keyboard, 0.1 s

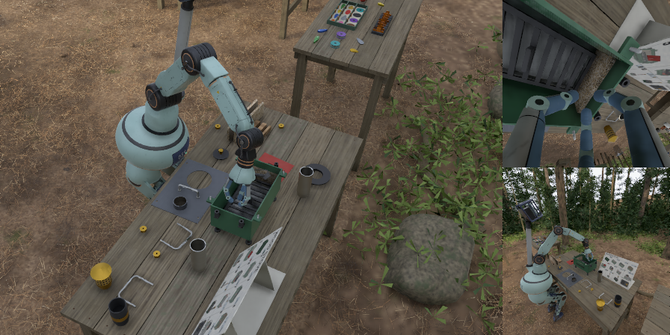R 13 1385 1184, -14 94 -30, -42 -33 -85, 27, tips 0 -22 146, 19 11 147, -18 11 147. Base. Camera 1575, 3 71 70, 100 -5 0

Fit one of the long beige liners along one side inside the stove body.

> d1 r13 w3 i1 q5 j2 z3
